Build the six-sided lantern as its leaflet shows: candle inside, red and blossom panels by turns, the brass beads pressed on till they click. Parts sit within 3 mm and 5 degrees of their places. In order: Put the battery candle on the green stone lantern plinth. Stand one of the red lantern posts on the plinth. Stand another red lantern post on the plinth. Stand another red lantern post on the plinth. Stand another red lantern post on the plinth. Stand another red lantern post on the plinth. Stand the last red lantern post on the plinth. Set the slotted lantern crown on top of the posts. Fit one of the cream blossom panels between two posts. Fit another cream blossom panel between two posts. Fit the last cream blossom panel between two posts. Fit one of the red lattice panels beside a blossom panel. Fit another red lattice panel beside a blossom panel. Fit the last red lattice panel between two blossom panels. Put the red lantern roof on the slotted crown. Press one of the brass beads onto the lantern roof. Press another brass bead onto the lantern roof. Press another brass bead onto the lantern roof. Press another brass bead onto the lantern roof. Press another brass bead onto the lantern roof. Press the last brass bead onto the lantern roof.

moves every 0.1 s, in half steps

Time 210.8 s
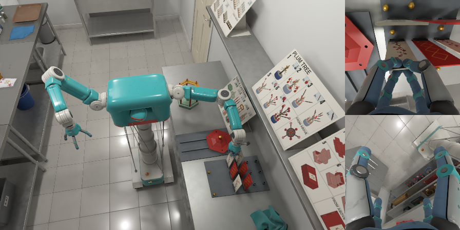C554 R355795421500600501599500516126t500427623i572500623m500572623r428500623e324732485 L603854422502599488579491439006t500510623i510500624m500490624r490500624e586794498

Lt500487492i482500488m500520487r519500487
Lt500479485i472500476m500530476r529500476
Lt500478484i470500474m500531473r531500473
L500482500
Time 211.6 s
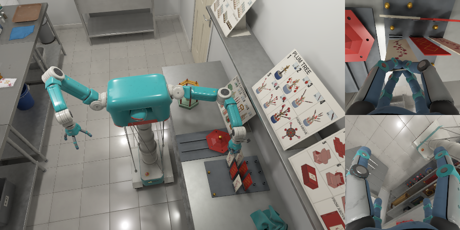C554 R355795421500600501599500516126t500427623i572500623m500572623r428500623e324732485 L601845421502599488582491444001t500507622i508500622m500493622r493500622e586790497

L455444474503468500500
L455446474500468500500
L453446475500466500500
L453446475501466502500
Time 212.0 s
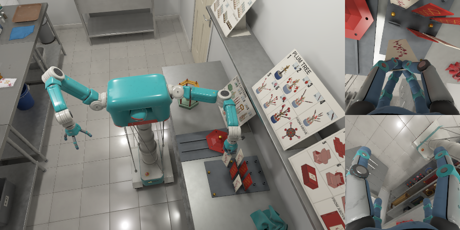C554 R355795421500600501599500516126t500427623i572500623m500572623r428500623e324732485 L591833414505599490594492466001t500507622i508500622m500493622r493500622e584788490

L453446475501468502500
L457446473502468499500
L461446472502466499500
L468444469500466500500
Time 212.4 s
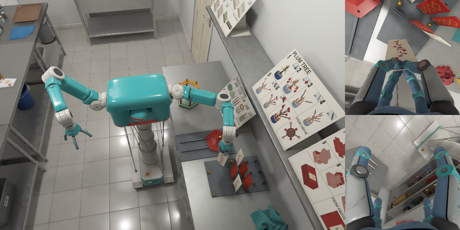C554 R355795421500600501599500516126t500427623i572500623m500572623r428500623e324732485 L580820408508599493599492494001t500507622i508500622m500493622r493500622e581786481

L475442464499466498500e475472451
L482442461499466498500e471460452
L487440457499466498500e465454451
L491442459499468498500e461448452
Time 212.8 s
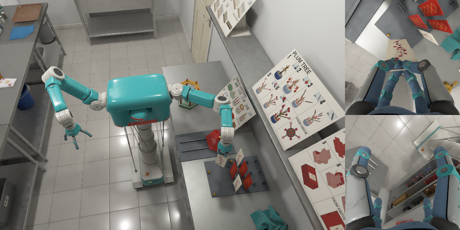C554 R355795421500600501599500516126t500427623i572500623m500572623r428500623e324732485 L576809400510599494598491517001t500507622i508500622m500493622r493500622e574778470

L492444460499470498500e458454454
L493452468499476498500e461464462
L496462475499482498500e467470470
L498476484499488498500
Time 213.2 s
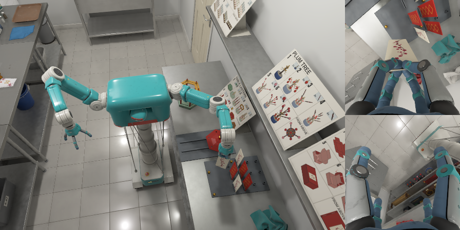C554 R355795421500600501599500516126t500427623i572500623m500572623r428500623e324732485 L575798391512599496592490538001t500507622i508500622m500493622r493500622e565769461

L499490496
hold
hold
hold
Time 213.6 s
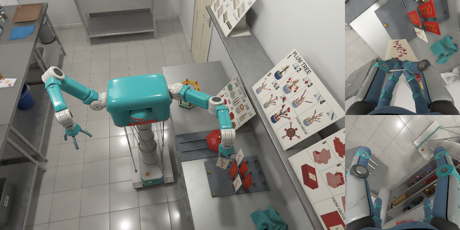C554 R355795421500600501599500516126t500427623i572500623m500572623r428500623e324732485 L575797390513599496591490540001t500507622i508500622m500493622r493500622e564768460

hold
hold
B498500500
B493500500
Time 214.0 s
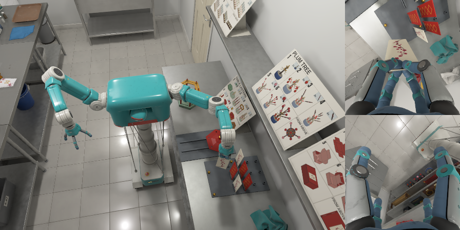C554 R355795421500600501599500516126t500427623i572500623m500572623r428500623e324732485 L575797390513599496591490540001t500507622i508500622m500493622r493500622e564769460

B487500500
B481500501
Lt500481486 B475500502
B471500502
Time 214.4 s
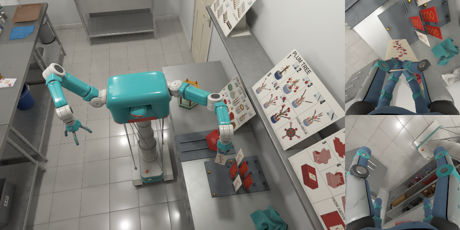C554 R354795429500600501599500516126t500427623i572500623m500572623r428500623e323732494 L573797398513599496591490540001t500507622i508500622m500493622r493500622e563769468

B466500502
L498496501 B460500502
B456499502
B452499502
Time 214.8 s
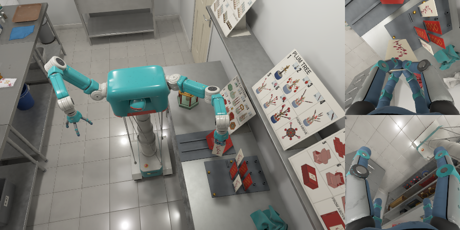C554 R352795443500600501599500516126t500427623i572500623m500572623r428500623e320732510 L571797412513599496591490540001t500507622i508500622m500493622r493500622e560768485

B447500501
B443500501
B440500501
B437500501
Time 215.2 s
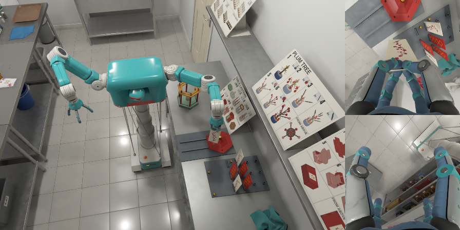C554 R348795467500600501599500516126t500427623i572500623m500572623r428500623e316732535 L567797437513599496591490540001t500507622i508500622m500493622r493500622e556768510

B435500501
B432500501
B430499501
B429499501
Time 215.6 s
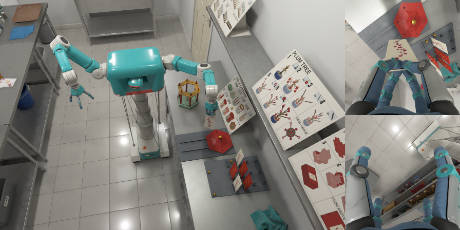C554 R342795500500600501599500517126t500427623i572500623m500572623r428500623e311732564 L562797470513599496591490540001t500507622i508500622m500493622r493500622e551768540

B428500499
B428500498
B428500499
B428500499
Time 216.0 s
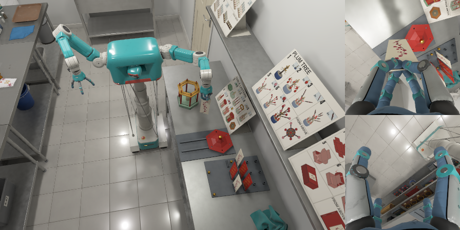C554 R337795532500600501599500517126t500427623i572500623m500572623r428500623e305732595 L557797502513599496591490541001t500507622i508500622m500493622r493500622e546768572

B429500499
B429500499
B431500499
B433501499
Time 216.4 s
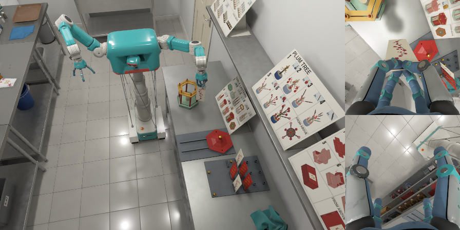C554 R332795563500600501599500517126t500427623i572500623m500572623r428500623e300732626 L551797533513599496591490541001t500507622i508500622m500493622r493500622e541768603

B436501499
B439500500
B442500501
B445500501
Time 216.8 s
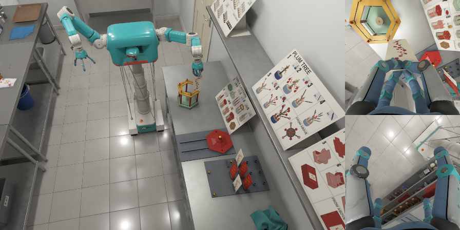C554 R327795590500600501599500517126t500427623i572500623m500572623r428500623e296732654 L546797560513599496591490540001t500507622i508500622m500493622r493500622e536768629

B450500501
B454500501
B458500501
B463500501
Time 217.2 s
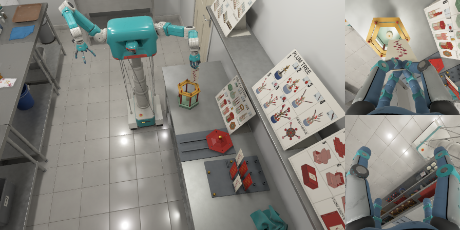C554 R323795610500600501599500517126t500427623i572500623m500572623r428500623e292732674 L543797580513599496591490540001t500507622i508500622m500493622r493500622e532768650

B468500501
B473500501
B478500501
B483500501
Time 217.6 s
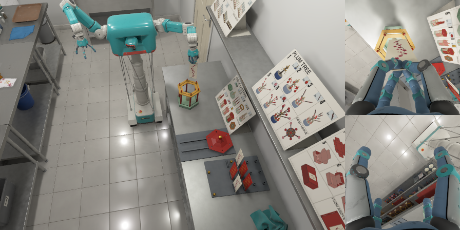C554 R321795623500600501599500517126t500427623i572500623m500572623r428500623e290732686 L541797593513599496591490540001t500507622i508500622m500493622r493500622e530768662

B489500501
hold
hold
hold
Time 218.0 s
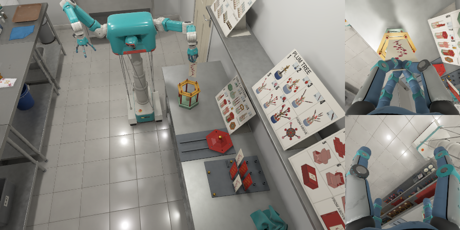C554 R321795625500600501599500517126t500427623i572500623m500572623r428500623e289732689 L540797595513599496591490540001t500507622i508500622m500493622r493500622e530768665

hold
hold
hold
hold
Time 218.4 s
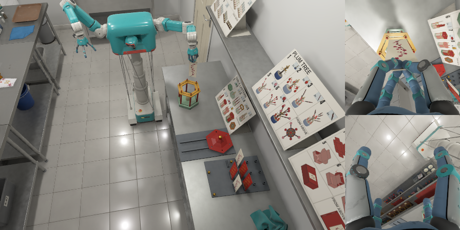C554 R321795625500600501599500517126t500427623i572500623m500572623r428500623e290732689 L541797596513599496591490541001t500507622i508500622m500493622r493500622e530768665

hold
hold
hold
L501518504498500501500t500482487i471500475m500531473r530500474
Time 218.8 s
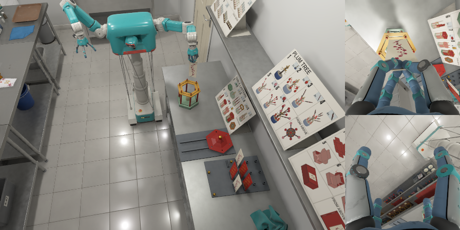C554 R321795625500600501599500517126t500427623i572500623m500572623r428500623e290732689 L541797595513599496591490541001t500507622i508500622m500493622r493500622e530768665

L502540503498502504500
L504550502
L502548503500502503500
L500536503
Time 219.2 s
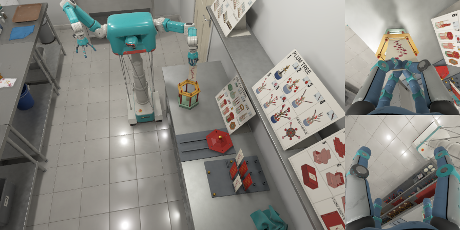C554 R321795625500600501599500517126t500427623i572500623m500572623r428500623e290732689 L541806596511599495591492540001t500507622i508500622m500493622r493500622e534774668

L498524501
L498510501
L501502502
hold
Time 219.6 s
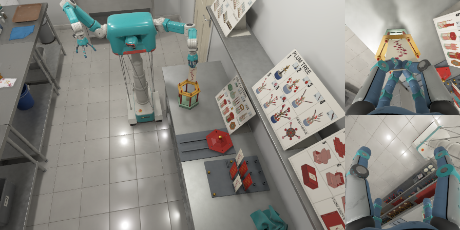C554 R321795625500600501599500517126t500427623i572500623m500572623r428500623e290732689 L541811596510599495592492539001t500507622i508500622m500493622r493500622e535775668

hold
hold
hold
L500498500
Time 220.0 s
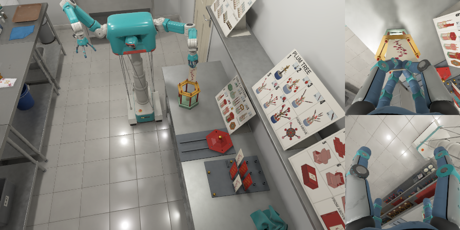C554 R321795625500600501599500517126t500427623i572500623m500572623r428500623e290732689 L541811596510599495592492539001t500507622i508500622m500493622r493500622e535775668

L500502500
L498506501
L498508501
L500508503
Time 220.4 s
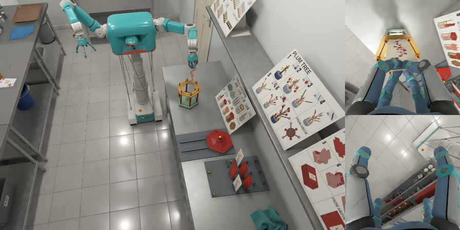C554 R321795625500600501599500517126t500427623i572500623m500572623r428500623e290732689 L541813596510599495592492539001t500507622i508500622m500493622r493500622e535776668

L500506503
L498506501
hold
hold
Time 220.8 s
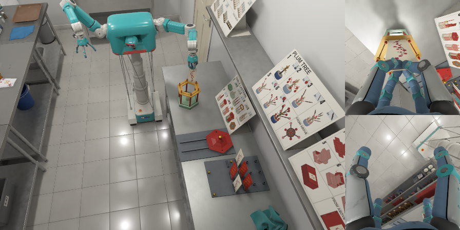C554 R321795625500600501599500517126t500427623i572500623m500572623r428500623e290732689 L541814596511599495592492539001t500507622i508500622m500493622r493500622e535777669

L501498502
hold
hold
hold
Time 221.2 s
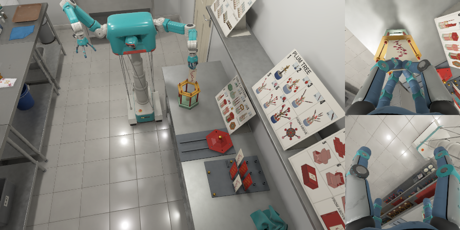C554 R321795625500600501599500517126t500427623i572500623m500572623r428500623e290732689 L541814596511599495592492539001t500507622i508500622m500493622r493500622e535777669

L500520503
L500544503
L501558502
L500560500
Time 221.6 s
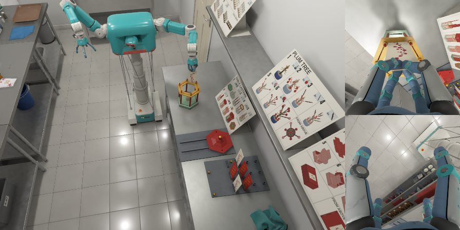C554 R321795625500600501599500517126t500427623i572500623m500572623r428500623e290732689 L541823596511599495592492539001t500507622i508500622m500493622r493500622e537781670

L498562501
L500562503
L500562503
L500560503
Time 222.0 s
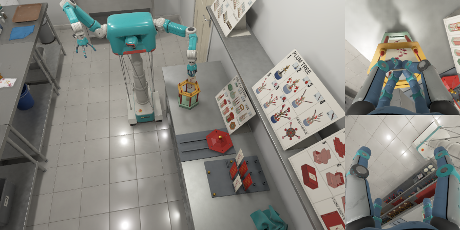C554 R321795625500600501599500517126t500427623i572500623m500572623r428500623e290732689 L541837596511599495592492539001t500507622i508500622m500493622r493500622e538787670

L501550502
L500536500
L498518501
hold
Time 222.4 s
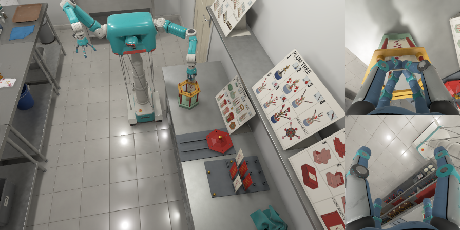C554 R321795625500600501599500517126t500427623i572500623m500572623r428500623e290732689 L541846596511599495592492539001t500507622i508500622m500493622r493500622e538791670

hold
hold
hold
hold
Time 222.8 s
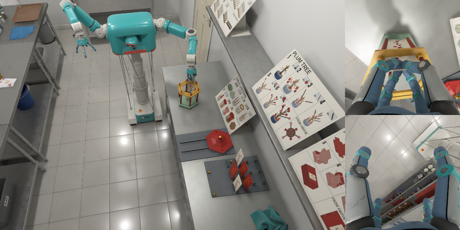C554 R321795625500600501599500517126t500427623i572500623m500572623r428500623e290732689 L541846596511599495592492539001t500507622i508500622m500493622r493500622e538791670

L500502500
L500506500
L498508501
L498506501
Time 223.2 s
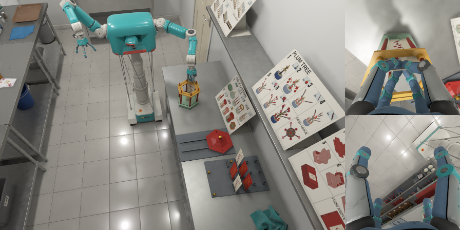C554 R321795625500600501599500517126t500427623i572500623m500572623r428500623e290732689 L541848596511599495592492539001t500507622i508500622m500493622r493500622e538791670

L498506501
L501508502
L501508502
L498506501
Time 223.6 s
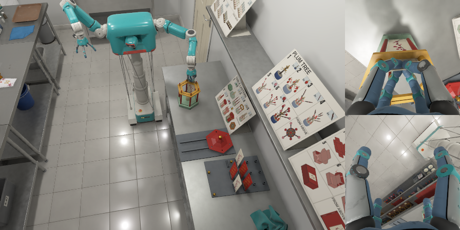C554 R321795625500600501599500517126t500427623i572500623m500572623r428500623e290732689 L541850596511599495592492539001t500507622i508500622m500493622r493500622e538792670

L498506501
L500508503t500482488m501531472
L501508502
L500506500
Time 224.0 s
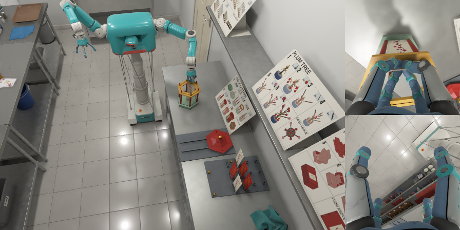C554 R321795625500600501599500517126t500427623i572500623m500572623r428500623e290732689 L541852596511599495592492539001t500508622i508500622m500493622r493500622e538793670

L498502501
hold
hold
hold
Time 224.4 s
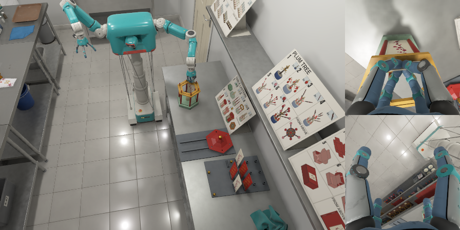C554 R321795625500600501599500517126t500427623i572500623m500572623r428500623e290732689 L541853596511599495592492539001t500508622i508500622m500493622r493500622e538794670

hold
Lt500491494i483500489m500518488r517500488
Lt500501500i499500500m500501500r501500500
Lt500502500i501500500m500499500r499500500
